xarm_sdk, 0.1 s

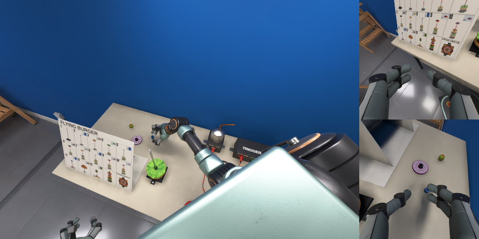R 584 -139 956, 47 45 -76, 84 -49 23, 32, tips 0 -25 146, 12 24 146, -12 24 147. L 321 240 1046, 73 0 -69, -26 -93 -27, 32, tips 0 25 146, 12 -24 147, -12 -24 147. Base. Head -30 52. Camera 116 -38 1700, 53 -31 -79, -50 -87 0
right.set_servo_cartesian([583.8, -139.5, 955.8, 163.3, -37.1, 70.1])
right.set_gripper_position(216)
right.move_thumb(0.0, -24.9, 145.8)
right.move_index(11.5, 24.1, 146.2)
right.move_middle(-11.5, 24.4, 146.6)
left.set_servo_cartesian([320.6, 239.7, 1046.4, -158.5, -42.5, -30.6])
left.set_gripper_position(214)
left.move_thumb(0.0, 24.8, 145.7)
left.move_index(11.5, -24.1, 146.5)
left.move_middle(-11.5, -24.1, 146.5)
base.move(0.0, 0.0, 0.0)
head.move(-30.0, 52.0)

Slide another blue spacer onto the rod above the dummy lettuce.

right.set_servo_cartesian([620.9, -138.3, 931.4, 164.3, -35.1, 61.3])
right.set_gripper_position(217)
right.move_thumb(0.0, -24.8, 145.8)
right.move_index(11.5, 23.4, 146.1)
right.move_middle(-11.5, 24.7, 146.4)
left.set_servo_cartesian([320.8, 239.8, 1046.2, -158.5, -42.6, -30.6])
left.set_gripper_position(216)
left.move_thumb(0.0, 24.9, 145.7)
left.move_index(11.5, -24.6, 146.5)
left.move_middle(-11.5, -24.6, 146.5)
